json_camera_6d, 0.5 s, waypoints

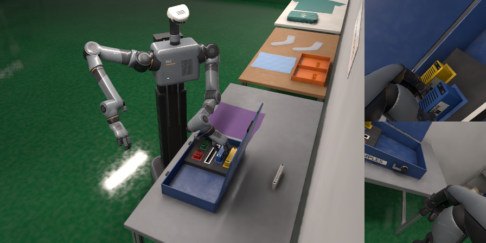R -314 125 1693, 3 81 59, 55 47 -69, 44, tips 17 16 123, 26 77 125, 6 77 124, -13 40 67. L 222 169 1749, 18 72 67, -89 -17 43, 22, tips 16 -27 123, 25 -66 124, 6 -66 124, -13 -42 57. Base. Camera 1237, -2 -81 -59
{"right": {"position": [-0.314, 0.125, 1.693], "rotation": [0.835, -0.345, 0.429, 0.549, 0.474, -0.688], "gripper": 0.044, "thumb": [0.017, 0.016, 0.123], "index": [0.026, 0.077, 0.125], "middle": [0.006, 0.077, 0.124], "ring": [-0.013, 0.040, 0.067]}, "left": {"position": [0.222, 0.169, 1.749], "rotation": [-0.418, 0.675, -0.608, -0.889, -0.168, 0.425], "gripper": 0.022, "thumb": [0.016, -0.027, 0.123], "index": [0.025, -0.066, 0.124], "middle": [0.006, -0.066, 0.124], "ring": [-0.013, -0.042, 0.057]}, "base": [0.000, 0.000, 0.000]}

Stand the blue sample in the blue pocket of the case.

{"right": {"position": [-0.314, 0.124, 1.693], "rotation": [0.835, -0.345, 0.428, 0.548, 0.474, -0.689], "gripper": 0.044, "thumb": [0.017, 0.016, 0.123], "index": [0.026, 0.077, 0.126], "middle": [0.006, 0.077, 0.124], "ring": [-0.013, 0.040, 0.066]}, "left": {"position": [0.222, 0.176, 1.753], "rotation": [-0.420, 0.667, -0.615, -0.890, -0.171, 0.422], "gripper": 0.008, "thumb": [0.018, -0.039, 0.120], "index": [0.025, -0.059, 0.123], "middle": [0.006, -0.060, 0.122], "ring": [-0.013, -0.041, 0.057]}, "base": [0.000, 0.000, 0.000]}
